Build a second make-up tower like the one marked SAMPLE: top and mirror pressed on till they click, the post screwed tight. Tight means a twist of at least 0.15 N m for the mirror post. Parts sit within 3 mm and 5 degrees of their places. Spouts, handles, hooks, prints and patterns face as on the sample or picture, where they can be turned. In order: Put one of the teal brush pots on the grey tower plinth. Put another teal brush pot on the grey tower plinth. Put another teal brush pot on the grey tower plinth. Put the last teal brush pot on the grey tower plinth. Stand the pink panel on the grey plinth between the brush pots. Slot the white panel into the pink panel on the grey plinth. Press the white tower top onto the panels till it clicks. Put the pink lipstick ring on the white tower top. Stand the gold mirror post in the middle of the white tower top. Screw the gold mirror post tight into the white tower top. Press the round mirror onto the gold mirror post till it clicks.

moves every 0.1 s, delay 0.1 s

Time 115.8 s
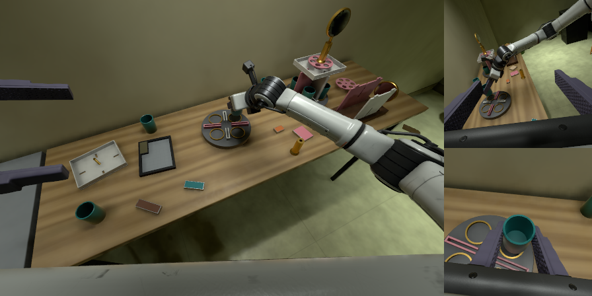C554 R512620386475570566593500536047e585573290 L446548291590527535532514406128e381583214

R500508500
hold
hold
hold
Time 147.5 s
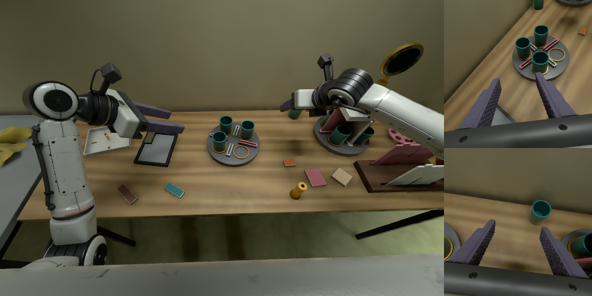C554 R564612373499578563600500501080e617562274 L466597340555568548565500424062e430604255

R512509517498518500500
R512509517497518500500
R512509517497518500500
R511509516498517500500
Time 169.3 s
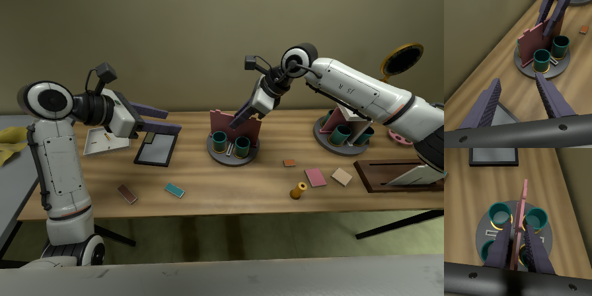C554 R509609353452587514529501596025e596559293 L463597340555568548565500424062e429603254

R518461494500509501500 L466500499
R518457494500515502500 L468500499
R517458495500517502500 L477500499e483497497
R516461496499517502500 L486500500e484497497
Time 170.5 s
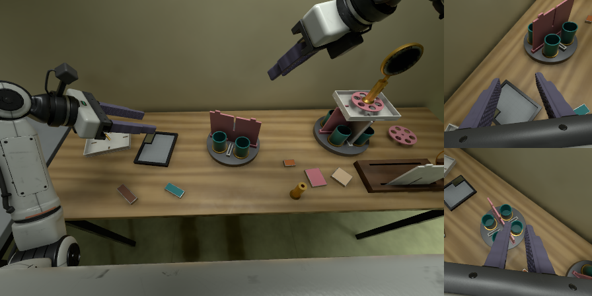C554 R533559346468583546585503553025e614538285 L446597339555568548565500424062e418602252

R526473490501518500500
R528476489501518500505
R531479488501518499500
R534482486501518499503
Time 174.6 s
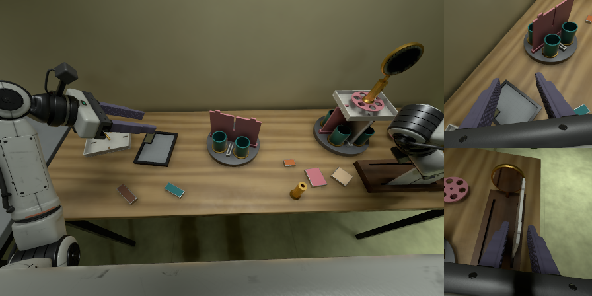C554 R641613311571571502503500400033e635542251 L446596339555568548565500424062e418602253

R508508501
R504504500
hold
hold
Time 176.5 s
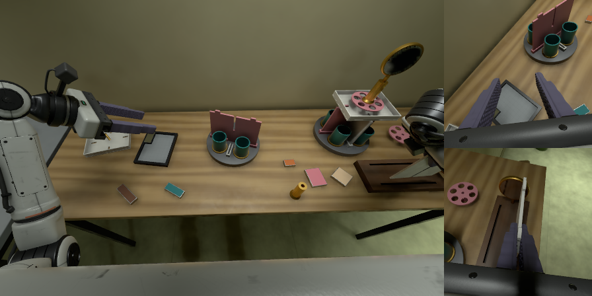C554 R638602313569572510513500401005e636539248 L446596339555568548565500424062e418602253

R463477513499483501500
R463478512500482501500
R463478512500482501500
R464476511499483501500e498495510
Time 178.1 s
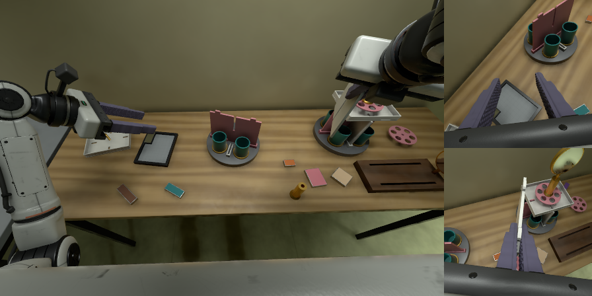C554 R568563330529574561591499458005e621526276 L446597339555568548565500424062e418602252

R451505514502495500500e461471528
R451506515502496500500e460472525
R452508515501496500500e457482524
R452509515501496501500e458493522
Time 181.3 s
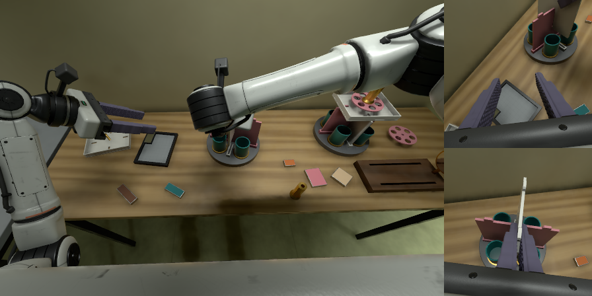C554 R509599348520571568596500472005e567528305 L446597339555568548565500424062e418602253

R500521500
R500515499
R500508500
hold
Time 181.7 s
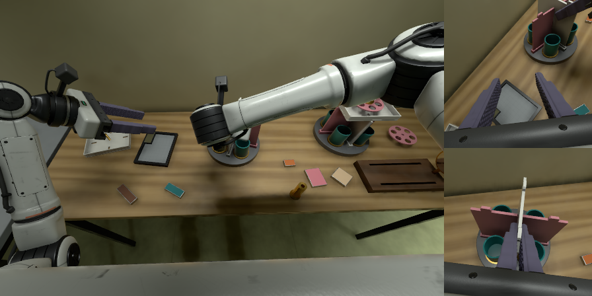C554 R508607348520571568596500472005e566533305 L446597339555568548565500424062e418602252

hold
hold
hold
R500500499
R500503499
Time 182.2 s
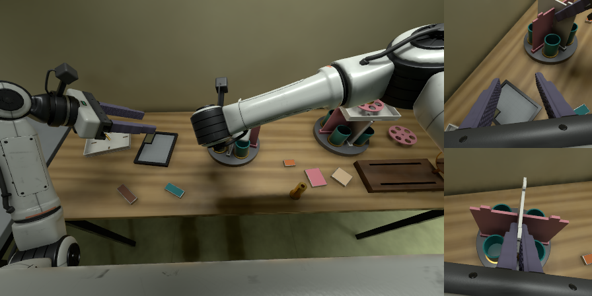C554 R508607348520571568596500472005e566534305 L446597339555568548565500424062e418602252

R500505500500500499500
R500505500
R500505500
R500506500
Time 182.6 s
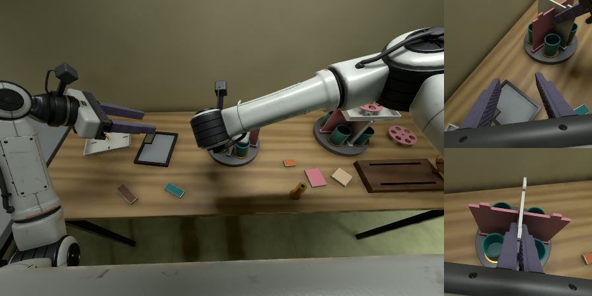C554 R509609348520571568596500472005e565535305 L446597339555568548565500424062e418602252

R500505500
R500505500
R500504500
hold
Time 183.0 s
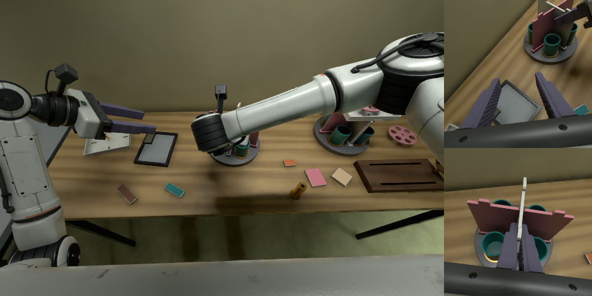C554 R508612348520571567596499472005e565536305 L446597339555568548565500424062e418602252

hold
R500500500500500500520
hold
hold
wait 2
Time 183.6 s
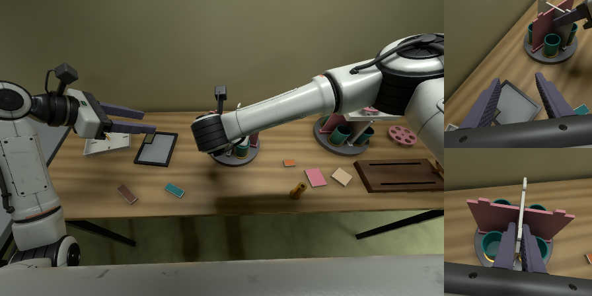C554 R508612348520571568596499472022e565536305 L446597339555568548565500424062e418602253

hold
hold
hold
R499496496 L495502501500499500500
R497490491 L488505502500498500500
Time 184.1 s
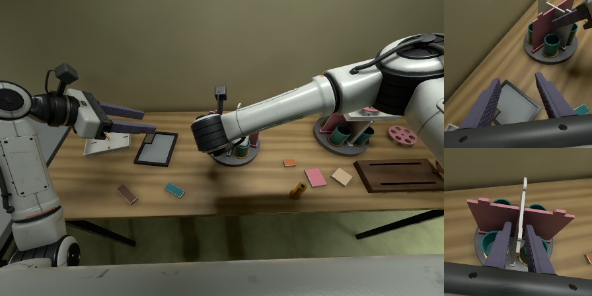C554 R508612348520571567596499472025e565536305 L446597339555568548566500424062e418602252

R495481484 L477510504500496500500
R494473479500499500500 L468515505499495500494
R497465483500495500500e508477499 L461518506499494501500
R504461491499490500500e521469496 L456520507500493501478
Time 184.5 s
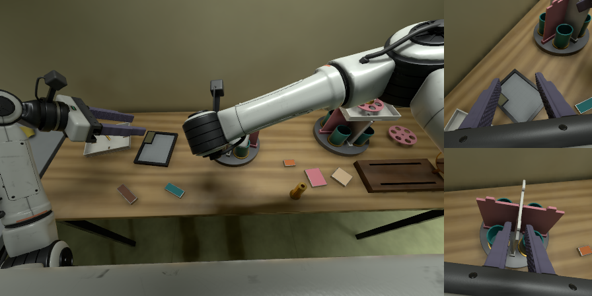C554 R506602340518571568597500474025e564533305 L435602341552569551570500429062e415602250

R520467499499487500500e543472491 L455521507500493501500
R535477504499485500500 L455520507499492501500
R544486506500484499500 L456520507499492501500
R547493506501484499500 L455520507500492501500
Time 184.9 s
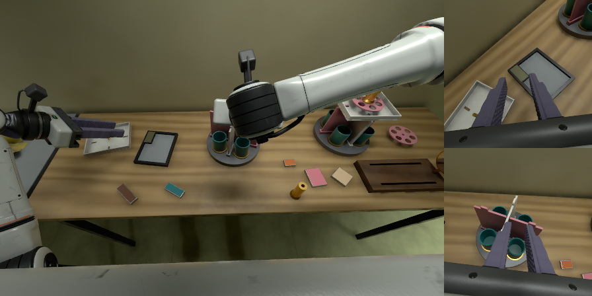C554 R517589340504572570600500495025e582521301 L414611344546570556578500437040e410601247

R546498506501485500500 L455521507500492501500
R547501506500486500500e564504451 L455520506499493501500
R547505507501487500500e557506446 L459518506499493501500
R547509506501487501500 L464516506500493501500
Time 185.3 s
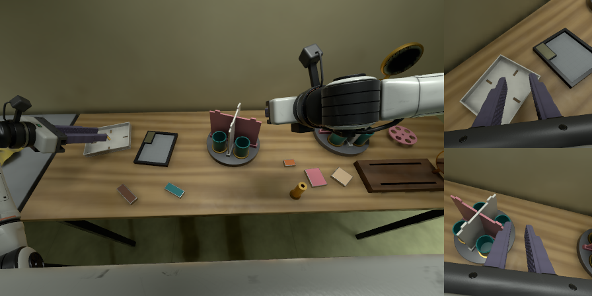C554 R538588343488571570598499518025e614521283 L394620347539570559584499446040e405599246

R547511506501487501500 L475512504500495501500
R546512505501487501500 L484506502
R542512503501487500500 L492503501
R537511502501489500500
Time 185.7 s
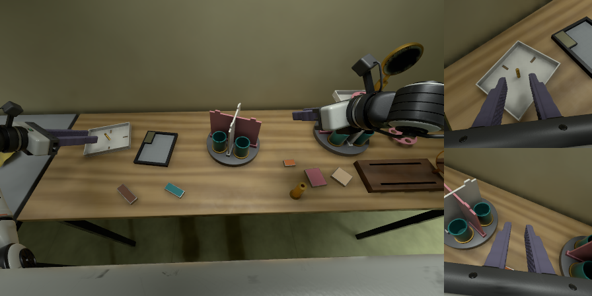C554 R558594345473569567593500537025e632528258 L384624348535570562587500450040e402597247

R526507502501492500500
R516504501501495500500
R508502500
R502501500500499499500
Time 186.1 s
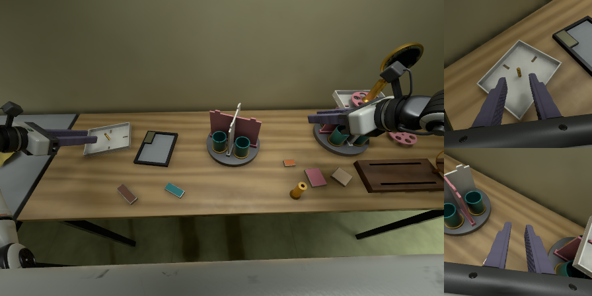C554 R568596346466568565588500547025e637532246 L384624348535571562587500451040e402597247

R500500500
R500500500500500500500
hold
L501500500
L502503503
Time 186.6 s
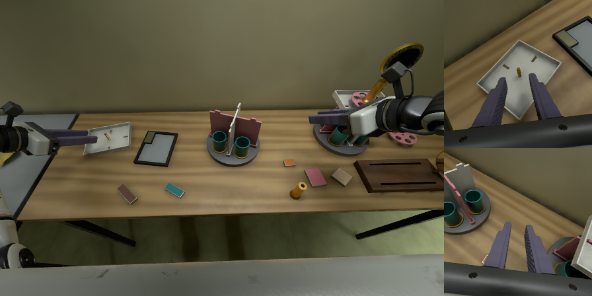C554 R568596346465568564588500547025e637532245 L385624348535571562587500451040e402597247

L504508507
L508515512500499500500
L511520516
L511520517
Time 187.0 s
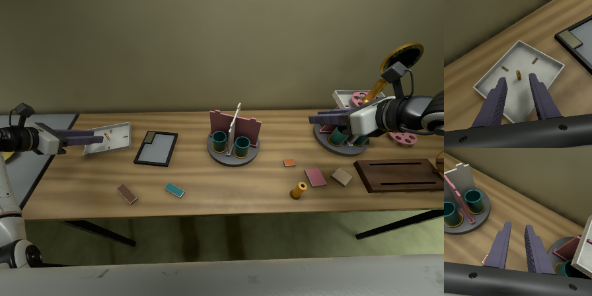C554 R569596346465568564588500547025e637532245 L387629352535571562587500451040e404597249

L509517515499500500484
L507513511
L505509507
L503504503
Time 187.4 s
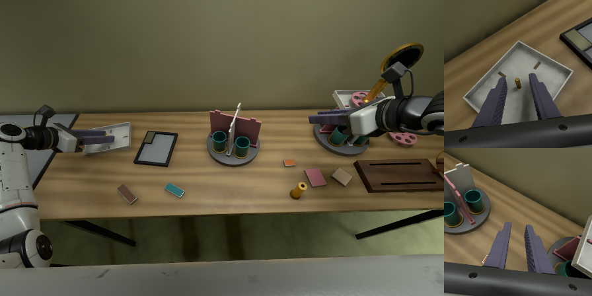C554 R568596346465568564588500547025e637532245 L391636358535571561587499451040e407596253

L500501501
hold
L500500500501500500476
L500499500
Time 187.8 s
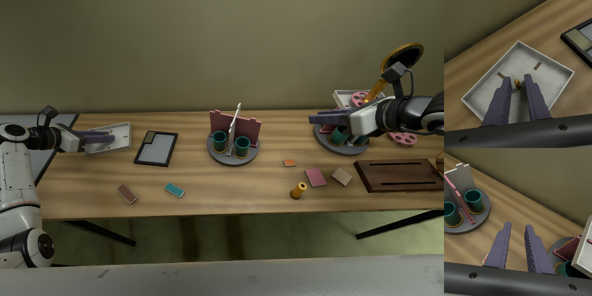C554 R568596346465568564588500547025e637532245 L391637359535571561587500451013e407596254

hold
L500500500
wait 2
L500493500500500500500
L502486500500501500500
L510476499500503500500
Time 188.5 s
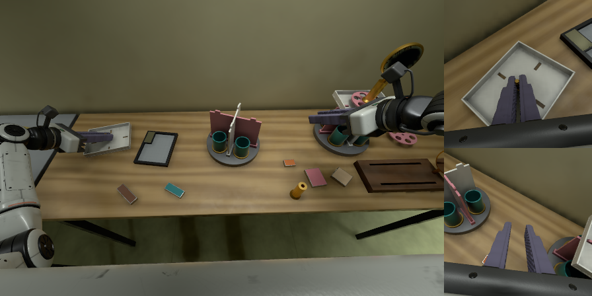C554 R568596346465568564588500547025e637532245 L391636358535571561587500451006e407596254

L521469497500507500500
L531466496500510500500
L538465495500512499500
L543466494500514499500
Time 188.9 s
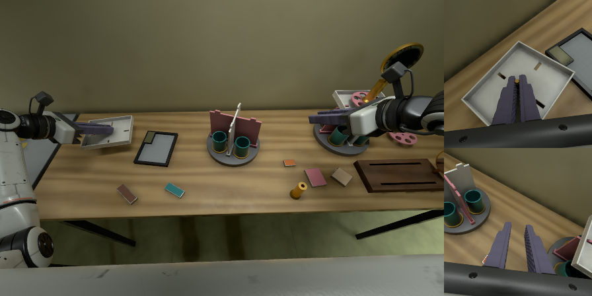C554 R568596346465568564588500547025e637532245 L400623357540571558582500443006e407596255

L544467494500514499500
L545469494500512499500
L545471495500511500500
L546473495500509500500
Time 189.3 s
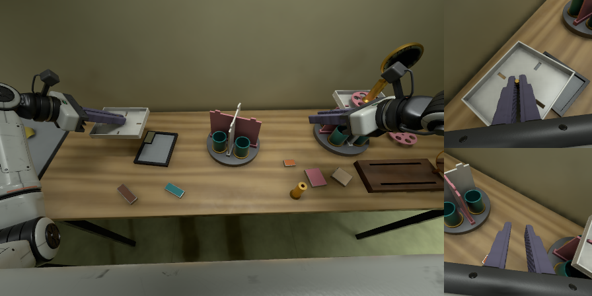C554 R568596346465568564588500547025e637532245 L419609355551571549570500428006e410594259

L547475494500508499500e511498511
L548476495500506499500e513498510
L548478496500505499500e509497510
L549479497500505499500e506496510
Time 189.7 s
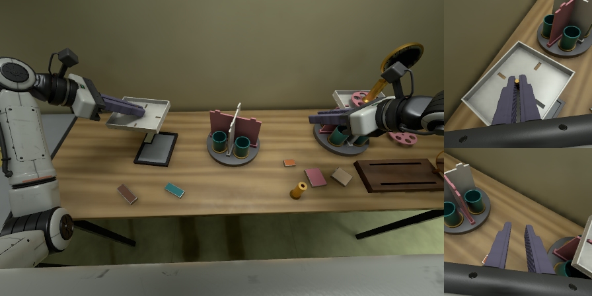C554 R568596346465568564588500547025e637532245 L440598353556571542561500421006e415594265

L548481497500505499500e511495512
L549481498500505499500
L550482498500505499500
L551484499501505499500
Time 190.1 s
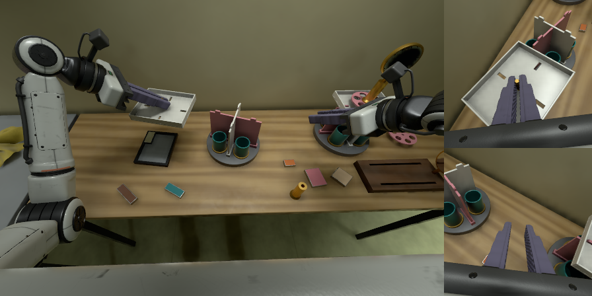C554 R568596346466568564588500547025e637532245 L462589352559571538555499416006e420591270

L551488500501504500500
L551494501500503500500
L552499501
L552504501501501500500
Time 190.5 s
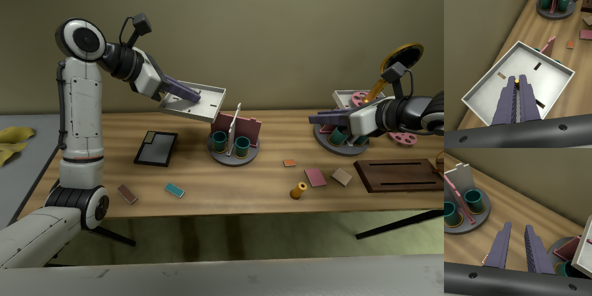C554 R568597346466568564588500547025e637532245 L485584352561571534549499413006e432589276

L550509502501501500500
L544515502e527503496
L535519501
L521518500
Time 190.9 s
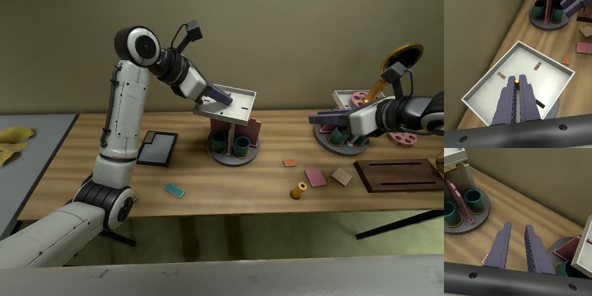C554 R568597346466568564588500547025e637532245 L506588353562571534548500412006e444589277

L508514500
L501508500
hold
hold
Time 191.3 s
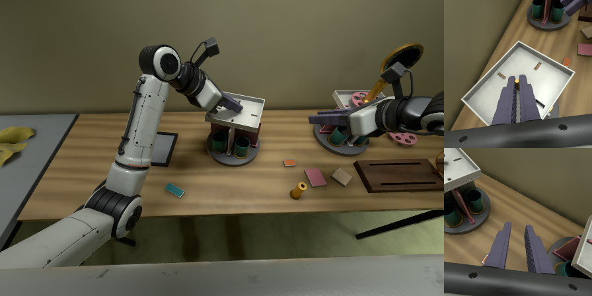C554 R568597346465568564588500547025e637532245 L512595353562571534548500412006e447591274

hold
L499501500
L499504500500501500500
L500505500
L500505500
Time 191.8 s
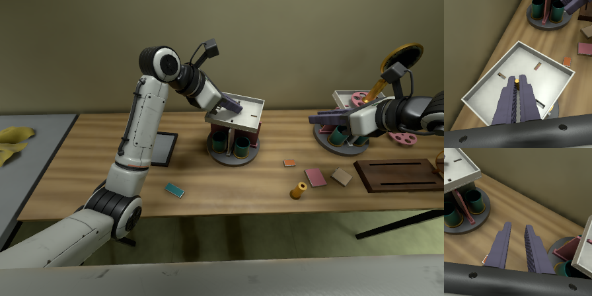C554 R568597346465568564588500547025e637532245 L512595353562571534548500412006e447591274

L500506499
L499506500
L499505500
L500503500
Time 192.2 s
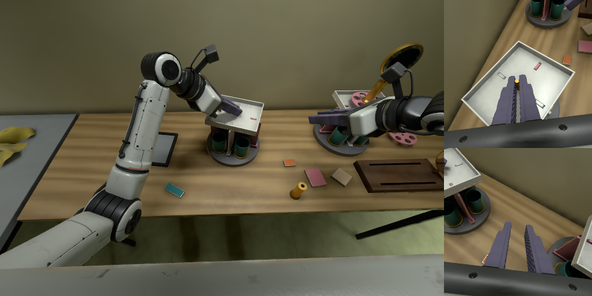C554 R568597346465568564588500547025e637532245 L512598353562571533548500412006e447592273

L500502500
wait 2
L500505500
L500508500
L500510500
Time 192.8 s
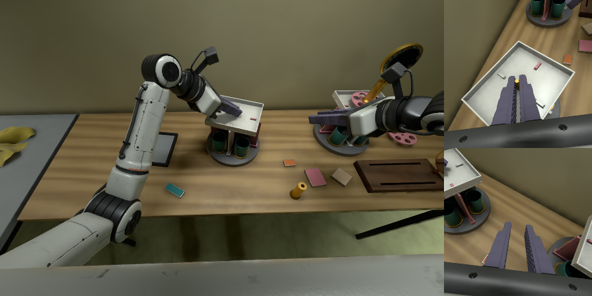C554 R569597346465568564588500547025e637532246 L512599354562571534548500412006e447593273

L500512500
L500513500
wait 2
L500514500
L500516500
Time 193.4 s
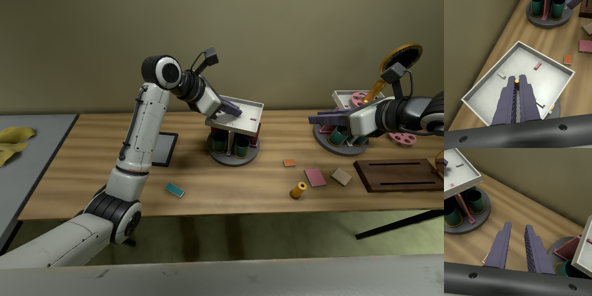C554 R569597346465568565588500547025e637532246 L512599354562570534548500412006e447593273

L500519500
L500521500
L500524500
L499525500
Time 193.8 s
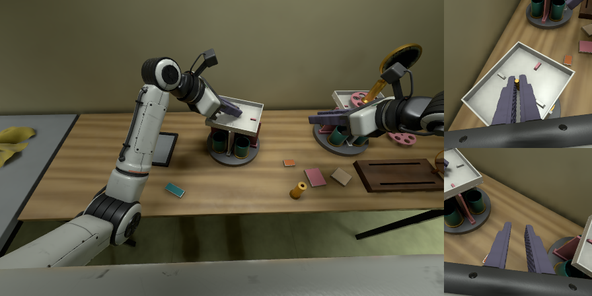C554 R569596346465568565588500547025e637532246 L512599354564569535548500412007e447594273

L499528500
L499530500
L499533500
L499535500
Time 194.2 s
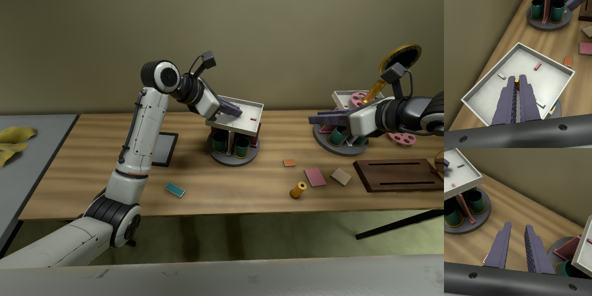C554 R569596346465568565588500547025e637532247 L512599355565567535547500412007e446594272

hold
L501502503499500500500
hold
L501502503
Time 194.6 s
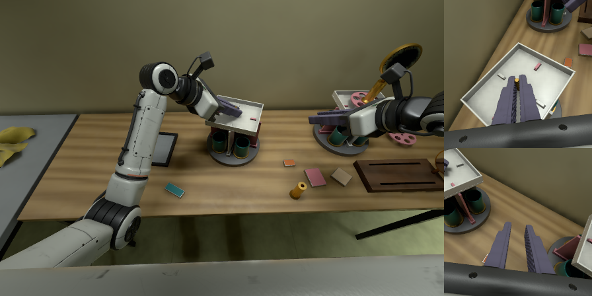C554 R568597346465568564588500547025e637532245 L512599354566566535547499412006e446595270

hold
hold
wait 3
L500501501
L500498501
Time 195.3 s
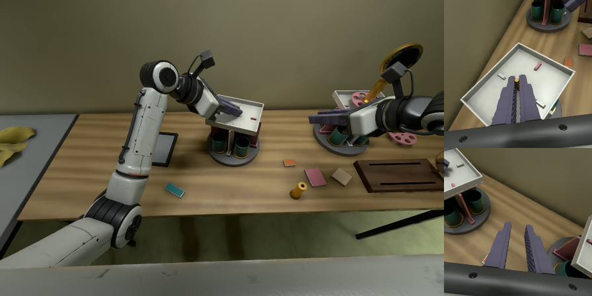C554 R568596346465568564588500547025e637532246 L513599354566567535547499412006e447594271

L500494501
R500501500
L500496501
hold
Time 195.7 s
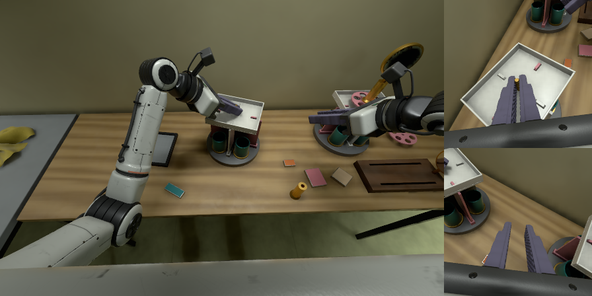C554 R568597346465568564588500547025e637532245 L512598354566567535547499412006e447594271

hold
L500502500
L500507500502500500520
hold
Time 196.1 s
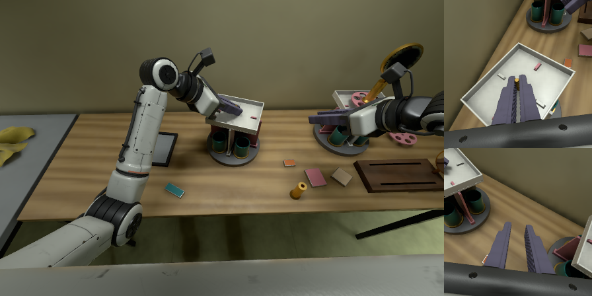C554 R568597346465568564588500547025e637532245 L513599354566567535547499412006e447594271

hold
L500503501
hold
hold
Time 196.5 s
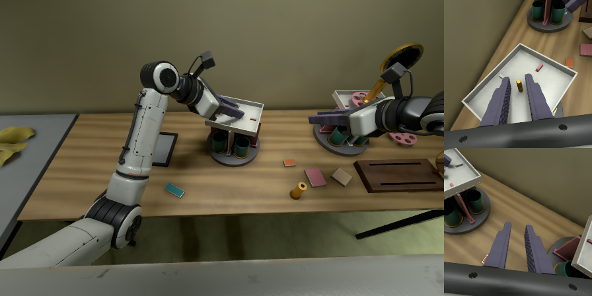C554 R568597346465568564588500547025e637532245 L513599354566566536547500412026e447594271

R506498501 L496499499
R515495502500502500500 L492495498
R528490504500504500500 L486486494501500500500
R539486505499507499535 L479481489
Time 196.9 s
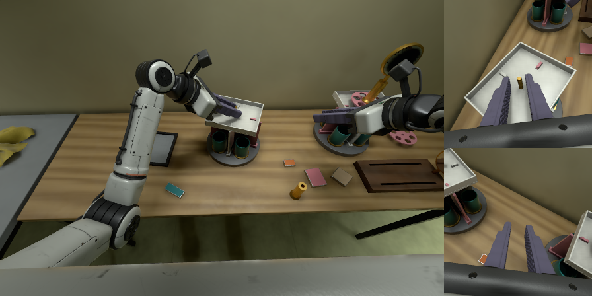C554 R573595347467568565589500546025e637532243 L510598353566566536547501412026e446595270

R547484505497510499500 L470484487500499500500e482502497
R552485505495513499540 L463491487499498501500e478504494
R553487505494516498540 L458498488499496501500e478508488
R553489504494517498540 L456504488500494501500e478511483
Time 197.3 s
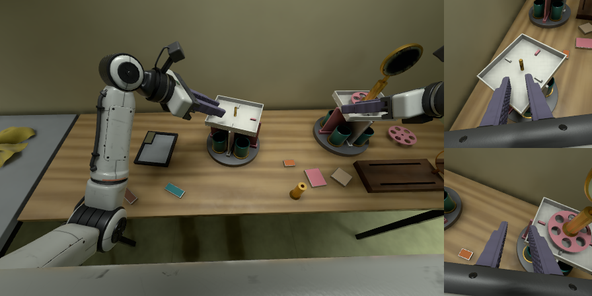C554 R595589349479572566595501530048e639534236 L496592348564567538550501413026e439596269

R554491503495518498540 L455507488500494500500
R555494502495518499537 L456508488499494500500
R556497502496517499500 L459508490499493500500
R556499501497516499500 L465509493499492501500
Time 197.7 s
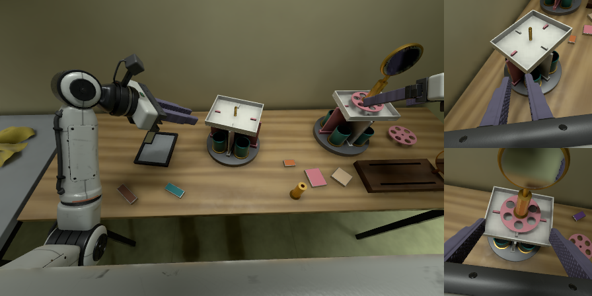C554 R619585351497578563600501504114e639534235 L476594342560567544558501419026e429601260

R557501500498516500500 L475508496499493501500
R556505500498515500500 L485505498499495501500
R554511501499514500500 L493502499
R551519502499514500500 L498501500
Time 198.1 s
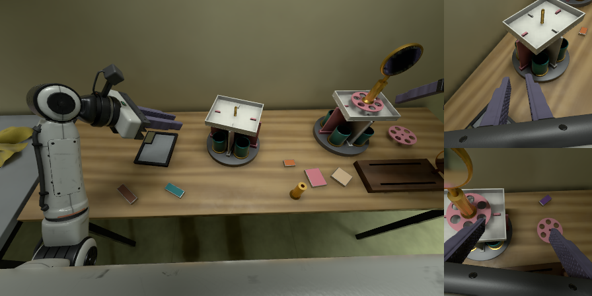C554 R644586351511580559598501480114e639534236 L466597340555568548565501424026e425603254

R545529503499513500500
R538537504499511499500
R531543505499509499500e496495522 Le500500500
R524546506499508500500e495497526
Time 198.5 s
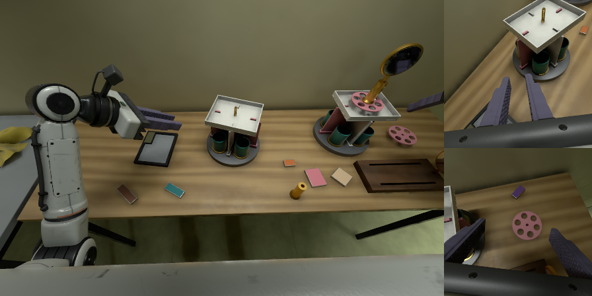C554 R662600353521581554593501463114e638533241 L466598340555568548565501424026e425603253

R518545506499507500500e494504527
R512545504499505500500
R507532504
R504519503500501500500
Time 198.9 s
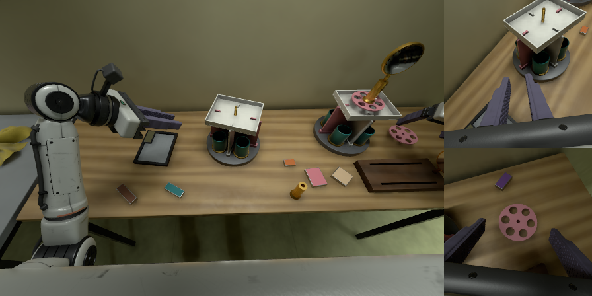C554 R670619355526582551589500455114e635533253 L466597340555568548565501424026e425603254

R501509501
L500500500
hold
R500500500
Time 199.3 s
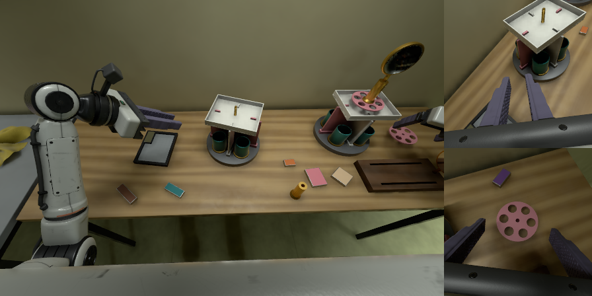C554 R671622356526582551589500454114e634535256 L466597340555568548565501424026e425603254

R500501500
R501504503
R503509506
R505517510500500499500
R508523514
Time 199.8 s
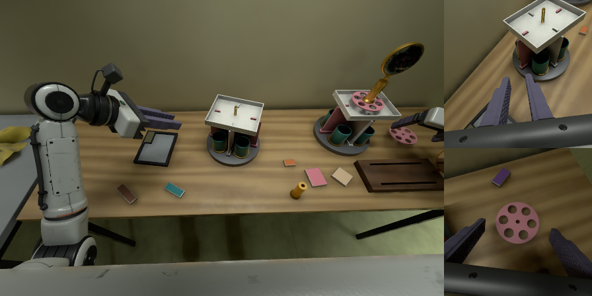C554 R672625357526582551589500454114e633536258 L466597340555568548565501424026e425603254

R508523515
R507520513500500500490
R505515510
R503510506
